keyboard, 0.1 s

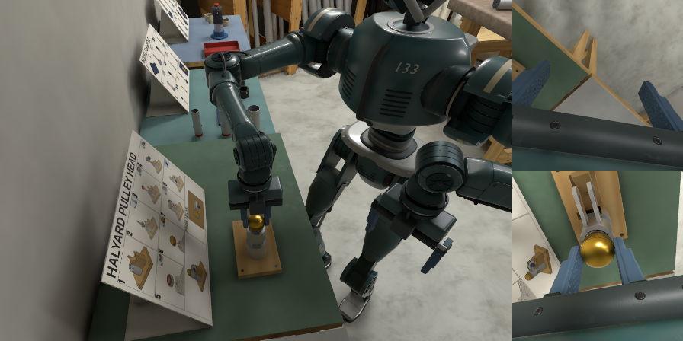R -11 591 450, 0 100 1, 99 0 11, 39. L 263 532 341, 0 100 1, 66 1 -76, 110. Base. Camera 746, -1 69 72, 100 2 0

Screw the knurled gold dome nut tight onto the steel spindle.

R> f2 x9
